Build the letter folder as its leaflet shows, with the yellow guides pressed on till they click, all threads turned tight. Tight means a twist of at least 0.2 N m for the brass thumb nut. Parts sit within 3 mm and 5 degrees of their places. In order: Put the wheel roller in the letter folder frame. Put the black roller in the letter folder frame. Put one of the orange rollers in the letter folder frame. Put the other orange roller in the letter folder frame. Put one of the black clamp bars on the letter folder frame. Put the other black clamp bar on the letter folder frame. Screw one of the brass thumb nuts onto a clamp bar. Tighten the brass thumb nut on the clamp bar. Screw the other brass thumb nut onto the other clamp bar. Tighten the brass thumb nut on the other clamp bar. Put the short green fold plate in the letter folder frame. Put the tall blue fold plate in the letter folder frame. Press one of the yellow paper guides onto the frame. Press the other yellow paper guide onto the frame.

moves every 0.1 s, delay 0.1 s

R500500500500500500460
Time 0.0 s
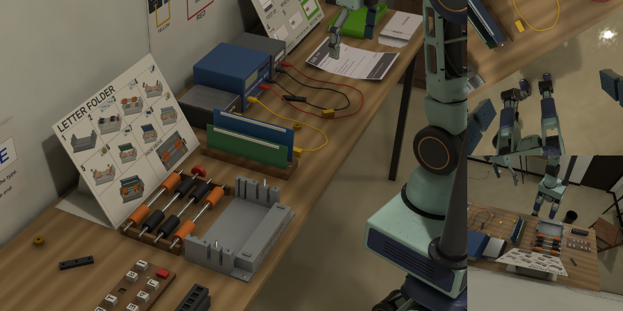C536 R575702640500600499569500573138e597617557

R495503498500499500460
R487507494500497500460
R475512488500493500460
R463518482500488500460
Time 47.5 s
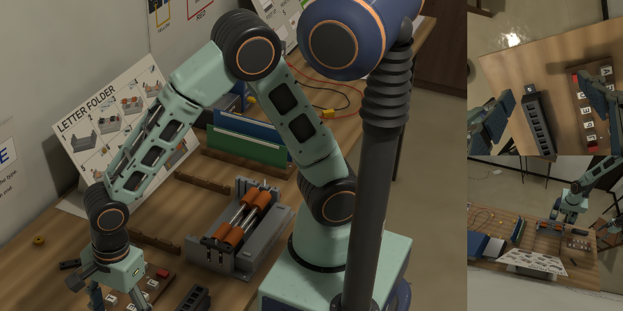C536 R447757466500600500412500547090e505624489

R491504517500509500500
R485507527500518500500
R481508535500526500500
R479509541500534500500
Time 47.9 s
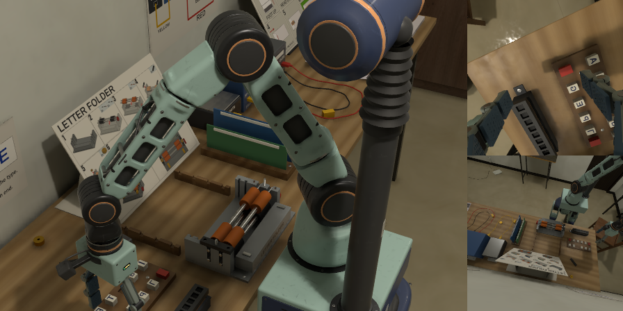C536 R441759477500600501427500568098e500626491

R477510543500540500500
R478510542500542500500
R479510541500543501500
R480509538500543501500
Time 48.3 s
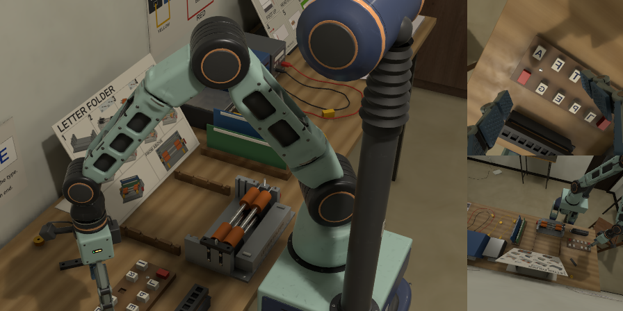C536 R431764496501600500481500598098e493631494

R480509538500543501500
R480509538500542500500
R479509539500543500500
R479509540501543501500
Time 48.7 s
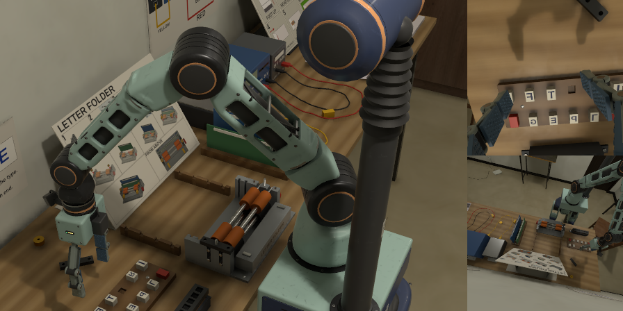C536 R422768513501600499546500589098e484638497

R479510541501541501500e479521503
R478510541500535501500
R478511541500529501500
R482509535500523500500
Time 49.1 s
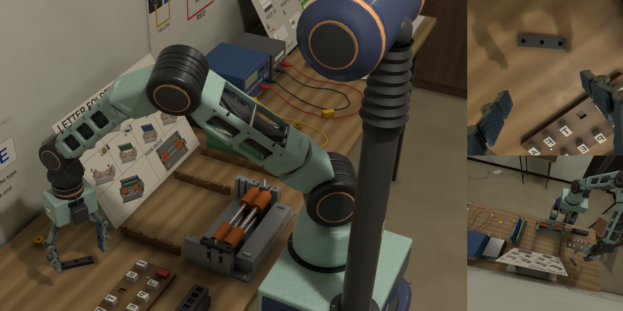C536 R414772529500600500583500556098e477645498

R487508525500518500500
R492506514501513501500
R497504507501509501500
hold
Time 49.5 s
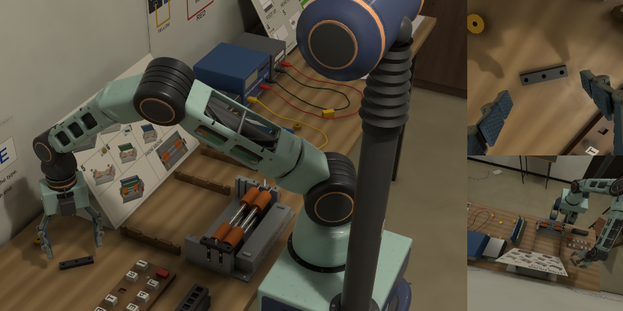C536 R409775538500600500595500531098e471653503

hold
R500500500500500500500
hold
R499501500
R499508500
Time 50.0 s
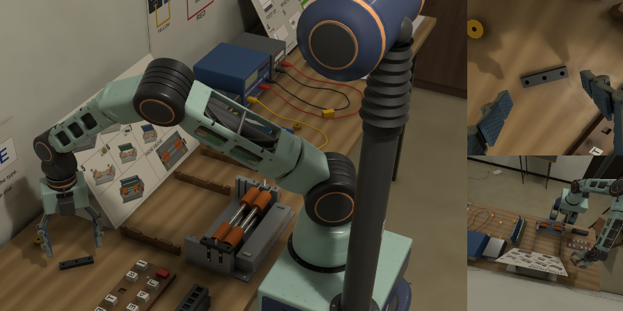C536 R409775539500600500595500530098e470654503

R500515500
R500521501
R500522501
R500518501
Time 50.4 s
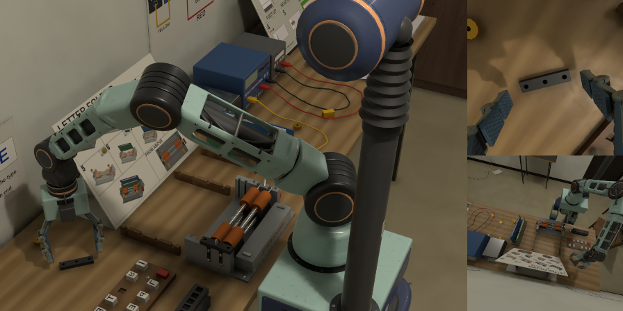C536 R409782539500600500595500531098e468658504

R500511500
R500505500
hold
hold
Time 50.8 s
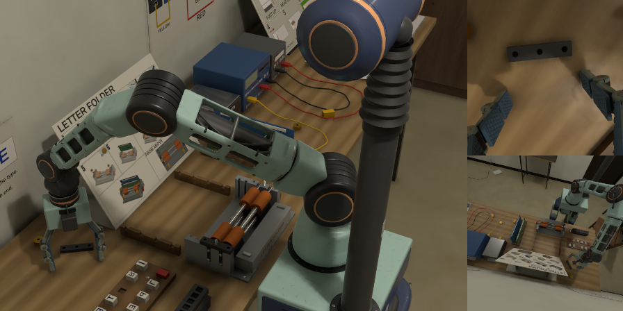C536 R409786539500600500595500531098e467660504

hold
R500489500
R500479500
R500477500
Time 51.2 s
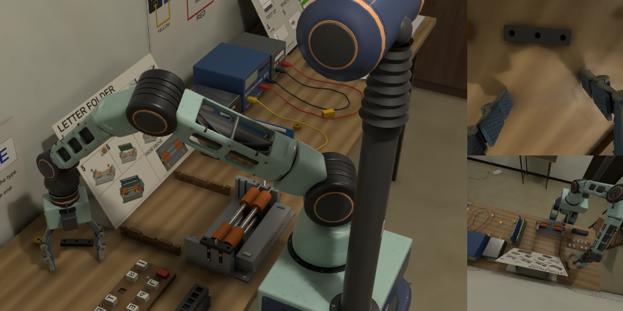C536 R408783539500600500595500531098e468657504

R500483500500500500500
R500491500
hold
hold
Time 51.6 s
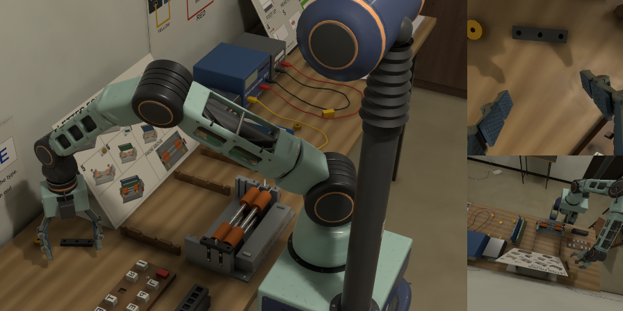C536 R409777539500600500595500531098e470654503

hold
R499497504500505500500
R499494510500510500500
R497494519500514500500
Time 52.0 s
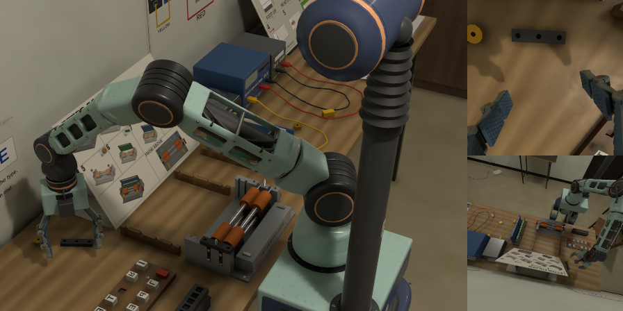C536 R408776541500600500597500523098e470655504

R495496528500517500500
R495499530500515500500
R496501527500512500500
R497501520500508500500
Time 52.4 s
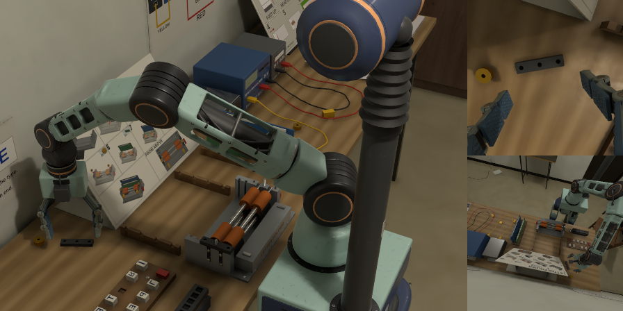C536 R406775553500600500600500501098e467659509

R498501513500504500500
R499500506
hold
hold
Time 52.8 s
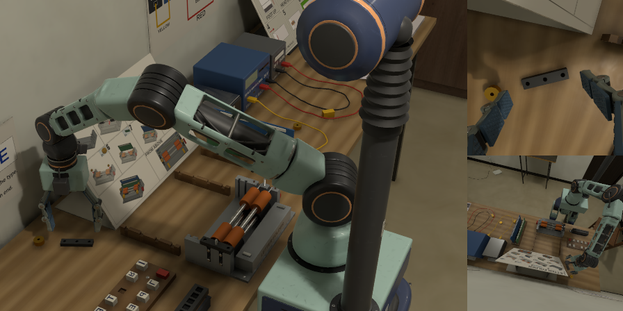C536 R406775556500600500600500497098e467661511

hold
R499507500
R500515500500501500500
R500521500
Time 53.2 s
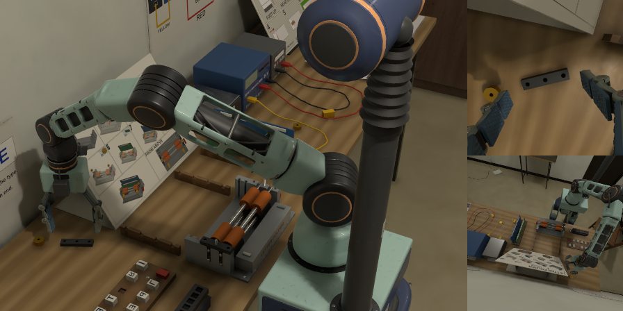C536 R406778556500600500600500497098e466662511

R500522500
R500517500
R500511500
R500505500
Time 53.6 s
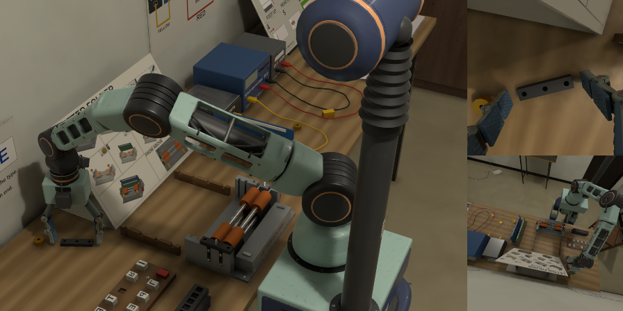C536 R406785556500600500600500497098e464666512

hold
hold
hold
R500500499500500500460
R500500500500500500460
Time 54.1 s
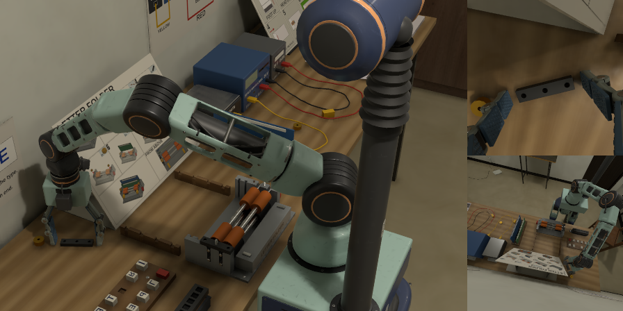C536 R406786556500600500600500497097e464667512

R500500500500500500460e499501496
R500500500500500500460
R500500499500500500460
R500500501500500500490
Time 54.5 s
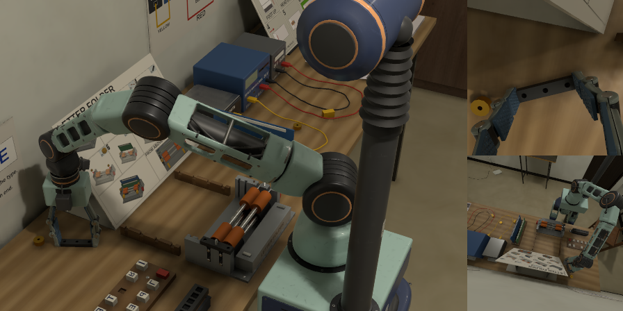C536 R406786556500600500600500497077e464667511

R500500501500500500490
R500500500500500500490
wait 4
R500490500
R501477500500501500500
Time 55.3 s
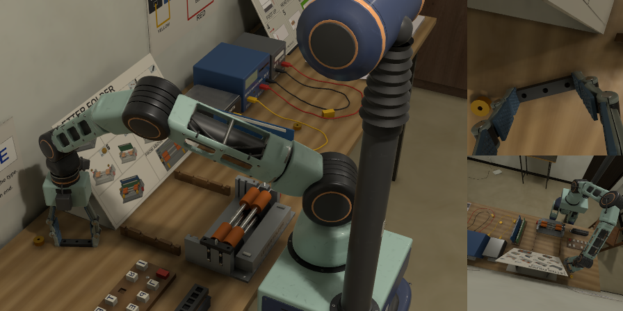C536 R406786556500600500600500497077e464666511

R506462502500502500500
R511451503500504500500
R519447505500504500500
R527450508500504499500
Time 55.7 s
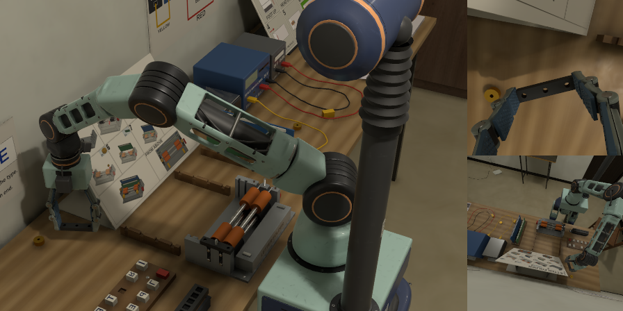C536 R409768557499600500600501493077e472653509

R536460511499505499500
R544472514499507499500
R551487517500507499500
R554498517500506499500
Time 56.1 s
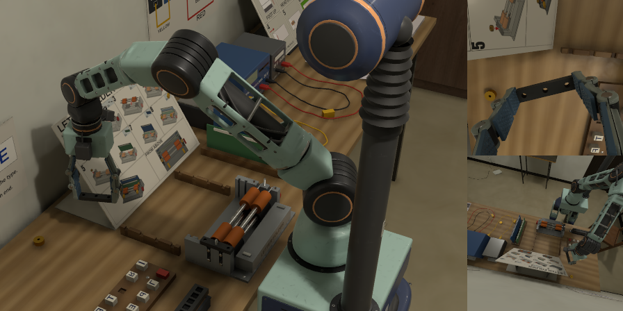C536 R426752562499600500599501484077e484639509

R556503518500506499500
R556503517500506499500
R556503517500506499500
R556503518500506499500e519488507
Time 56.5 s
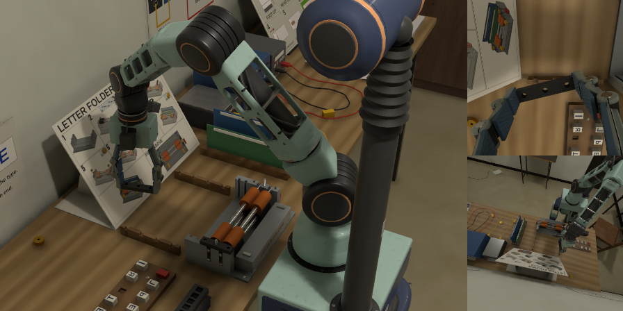C536 R451753570499600500597501475077e494631512

R555503518500506500500e517490507
R556503517500506499500e518491509
R556502517500506499500e518492511
R555502517500506499500
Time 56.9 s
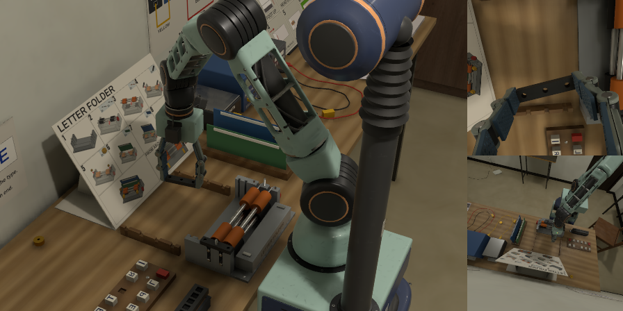C536 R475755577499600500594501466077e503626517

R556503518500506500500
R556503518500506500500
R556503518500505499500
R555504517500504499500
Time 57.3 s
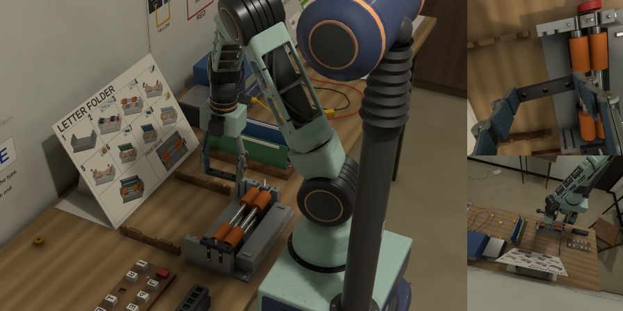C536 R500756585498600500591502458077e510624524

R547506514500503499500
R538508511500503499500
R523511507
R510511503501501499500
